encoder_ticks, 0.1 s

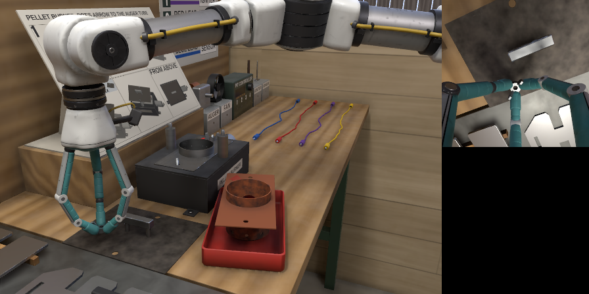R joints 104 -15 -100 57 104 -84 -63, 624 230 894, 0 0 -100, -69 73 0, 10, tips 0 -11 198, 10 6 198, -9 5 197. Torso joints 280. Base. Camera 168 625 1236, 47 -81 -34, -87 -50 0
3231,1877,908,2694,3226,1090,1332,10,0,-11,198,10,6,198,-9,5,197,280,0,0,2048

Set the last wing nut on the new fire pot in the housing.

3237,1887,912,2707,3229,1087,1327,0,0,-2,195,-2,-3,193,2,-1,193,280,0,0,2048
